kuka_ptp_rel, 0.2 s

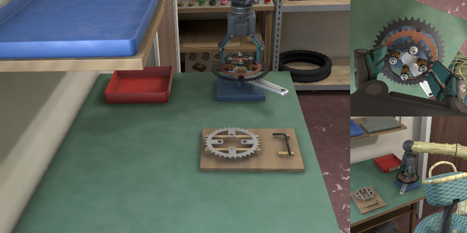R joints 140 62 49 105 -69 -89 -41, 675 -420 112, 0 0 -100, -97 25 0, 99. Torso joints 452. Camera 1052 818 667, -11 -86 -51, -99 16 -6

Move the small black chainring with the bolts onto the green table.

PTP_REL {A1 -0.42, A2 -0.72, A3 1.56, A4 1.16, A5 0.86, A6 0.13, A7 2.09}
GRIP(94.1)
SET_torso({t1 -0.8})
